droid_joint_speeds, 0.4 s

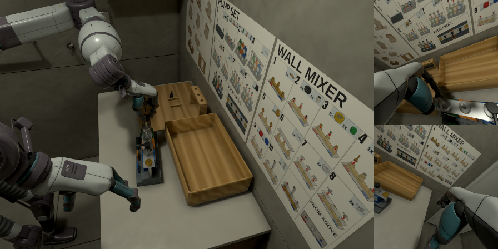R joints 62 60 -17 125 60 -99 38, 613 -354 1210, 1 0 -100, 100 0 1, 119, tips 21 -14 152, 30 130 154, 6 130 154. L joints 114 35 -98 111 60 -97 110, 701 82 1092, -2 -1 -100, -83 -56 3, 6, tips 25 -39 153, 30 -74 155, 9 -56 79. Torso joints 513. Camera 765 -637 1711, 10 72 -69, 99 -11 2

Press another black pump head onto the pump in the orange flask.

[0.01, 0.00, 0.00, 0.00, 0.00, 0.00, 0.00, 0.00, 0.000, 0.000, 0.000, 0.000, 0.000, 0.000, 0.000, 0.000, 0.000, 0.12, -0.28, -0.09, -0.22, 0.35, -0.30, 0.67, 1.00, 0.004, 0.002, -0.001, 0.000, 0.000, 0.000, 0.000, 0.000, 0.000, -0.001]
